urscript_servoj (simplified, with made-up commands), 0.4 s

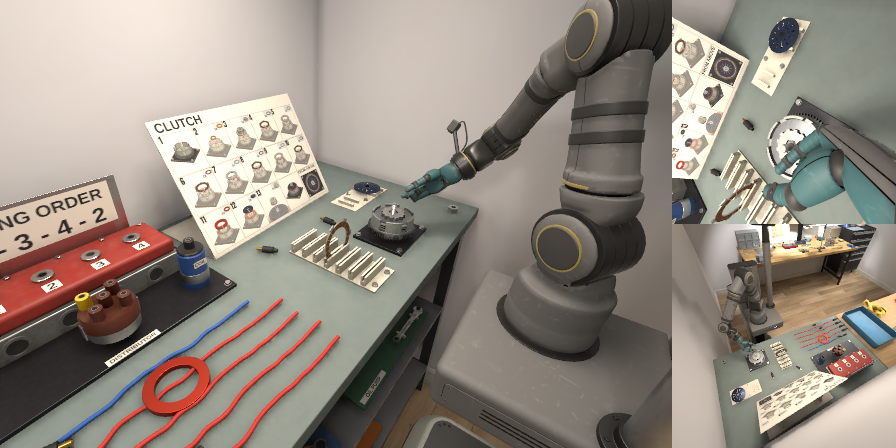R joints 34 10 -21 128 62 66 6, 379 -132 126, 47 87 -16, 38 -37 -85, 6, tips 12 26 105, 13 53 105, 5 37 62. Torso joints 493. Base. Camera 121 536 452, 48 -72 -51, -82 -57 3
servoj([0.5886, 0.1716, -0.3728, 2.2404, 1.0834, 1.1452, 0.1129])
rq_move(236)
set_thumb([0.012, 0.026, 0.105])
set_index([0.013, 0.053, 0.105])
set_middle([0.005, 0.037, 0.062])
set_torso([0.493])
set_base([0.000, 0.000, 0.0000])

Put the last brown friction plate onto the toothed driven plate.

servoj([0.4811, 0.0976, -0.2655, 2.2236, 1.0942, 1.0080, -0.2291])
rq_move(235)
